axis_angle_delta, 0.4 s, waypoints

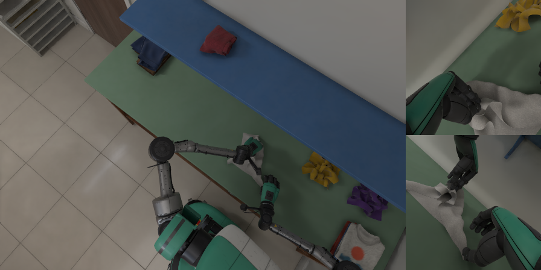R 470 3 26, 40 14 -91, 86 28 42, 40, tips 15 20 124, 21 74 125, 4 74 125, -13 74 121, -28 77 109. L 557 139 56, 0 -2 -100, -97 24 -1, 0, tips 17 -38 123, 22 -49 125, 4 -46 125, -13 -47 121, -28 -49 109. Base. Camera 218 193 1219, 21 17 -96, 60 -80 0

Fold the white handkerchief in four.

right position: 0.0 -0.2 -0.6; rotation: -0.89 0.42 -0.17 0.4; gripper: 5.3; thumb: -0.4 -1.4 0.1; middle: 0.0 0.0 0.0; little: 0.0 0.0 0.0
left position: -2.7 2.9 0.2; rotation: -0.10 0.02 -0.99 12.7; thumb: 0.4 -3.6 -2.1; index: -0.4 2.4 -1.3; middle: 0.1 1.1 -0.7; ring: 0.0 0.0 0.0; little: 0.0 0.0 0.0
